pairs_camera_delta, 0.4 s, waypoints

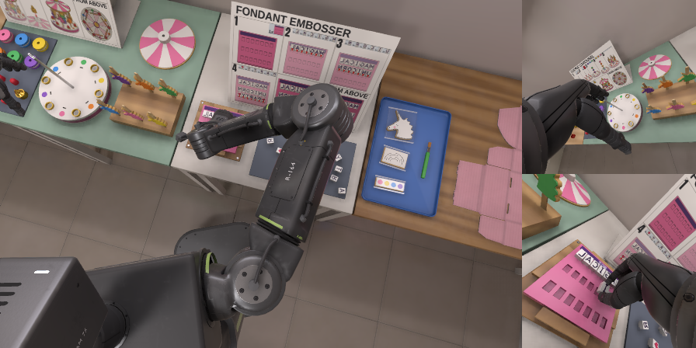R -115 -137 903, 2 20 98, 26 -95 19, 7, tips 12 26 104, 13 54 105, 5 38 53, -9 35 47, -18 35 43. L -492 -174 612, 1 20 98, 17 97 -20, 81, tips 13 10 103, 18 -89 104, 3 -90 105, -11 -90 102, -24 -88 86. Base. Camera 909, -1 -20 -98

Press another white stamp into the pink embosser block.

R: position x=+2 y=+1 z=+11 rotation rx=-0.1 ry=-0.5 rz=+0.1 grip=-7 thumb thumb_x=+2 thumb_y=+13 thumb_z=-4 index index_x=+2 index_y=-13 index_z=-4 middle middle_x=+0 middle_y=+0 middle_z=+1 ring ring_x=+0 ring_y=+0 ring_z=+0 little little_x=+0 little_y=+0 little_z=+0 | L: position x=+0 y=+0 z=+0 | base forward=+0 left=+0 turn_left=+0.0
